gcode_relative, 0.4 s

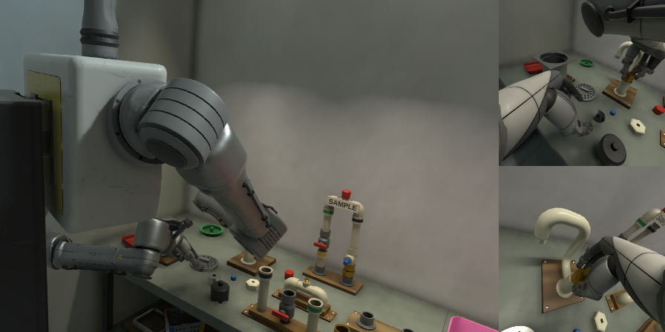R 611 156 108, 7 2 -100, 93 -35 6, 34, tips 14 25 134, 26 76 136, 7 76 135, -11 44 71. L 388 139 90, 63 -23 -74, -34 -94 0, 33, tips 13 -17 134, 16 -84 135, 6 -47 80, -11 -44 71. Base. Camera -202 -706 633, 65 72 -23, 75 -65 9

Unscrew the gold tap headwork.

T1 G91 G1 X0.3 Y-0.4 Z0.5 A0.0 B0.5 C-0.2 S30.2
T1 M100 (thumb) 0.6 2.9 0.0
T1 M100 (index) -0.3 -4.3 -0.5
T1 M100 (middle) 0.0 -3.2 0.1
T2 G91 G1 X0.1 Y-0.6 Z0.1 A0.0 B0.0 C0.0 S32.6
